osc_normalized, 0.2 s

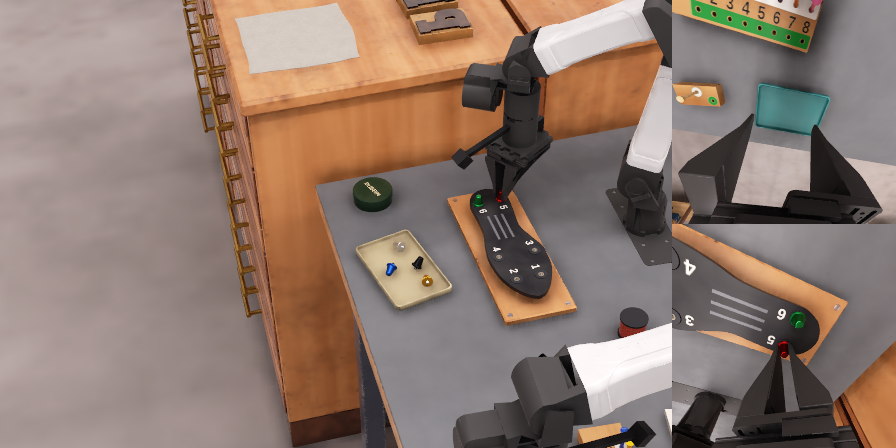R 289 -376 830, 1 0 -100, 61 -80 0, 12. L 396 295 889, 1 -4 -100, -4 100 -4, 75. Camera 725 1032 2048, -8 -75 -66, -99 16 -6

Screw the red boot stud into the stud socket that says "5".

[0.000, 0.000, 0.000, -0.001, -0.002, -0.009, 0.94, 0.000, 0.000, 0.000, 0.000, 0.000, 0.000, -1.00]
